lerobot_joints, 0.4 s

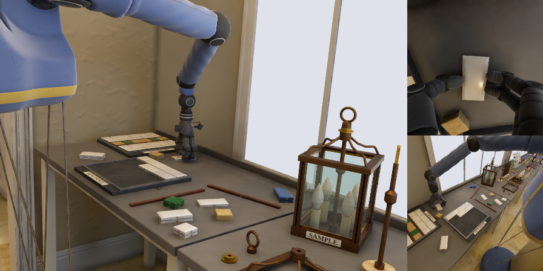R joints 82 15 -119 68 -59 4 -91, 869 -81 8, 0 0 -100, -54 -84 0, 42, tips 0 -34 159, 15 30 160, -15 30 160. Torso joints 854. Base. Camera -726 -1179 553, 83 52 -22, 54 -84 6
{"j1.pos": 82.3, "j2.pos": 15.0, "j3.pos": -118.7, "j4.pos": 68.2, "j5.pos": -59.0, "j6.pos": 3.6, "j7.pos": -91.1, "grip.pos": 28, "thumb_x.pos": 0.0, "thumb_y.pos": -34.5, "thumb_z.pos": 158.9, "index_x.pos": 15.2, "index_y.pos": 30.0, "index_z.pos": 159.7, "middle_x.pos": -15.2, "middle_y.pos": 30.0, "middle_z.pos": 159.7, "t1.pos": 854.0, "forward.pos": 0.0, "left.pos": 0.0, "turn_left.pos": 0.0}

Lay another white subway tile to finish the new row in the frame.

{"j1.pos": 82.4, "j2.pos": 15.0, "j3.pos": -118.7, "j4.pos": 68.4, "j5.pos": -59.0, "j6.pos": 3.6, "j7.pos": -91.1, "grip.pos": 18, "thumb_x.pos": 0.0, "thumb_y.pos": -28.4, "thumb_z.pos": 156.7, "index_x.pos": 15.2, "index_y.pos": 24.4, "index_z.pos": 158.5, "middle_x.pos": -15.2, "middle_y.pos": 25.5, "middle_z.pos": 159.5, "t1.pos": 854.0, "forward.pos": 0.0, "left.pos": 0.0, "turn_left.pos": 0.0}
